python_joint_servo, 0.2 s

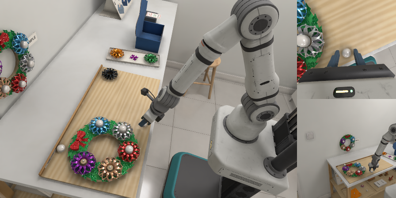R joints -20 27 134 -79 11 -69, 488 108 841, 34 -8 -94, -24 -97 0, 42. Torso joints 477. Camera 398 684 1591, 11 -69 -72, -94 -30 14
arm.servo_j([-0.342, 0.471, 2.332, -1.386, 0.192, -1.207])
arm.gripper.move(0.042)
torso.move(0.477)

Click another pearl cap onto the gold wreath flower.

arm.servo_j([-0.340, 0.502, 2.329, -1.528, 0.185, -1.062])
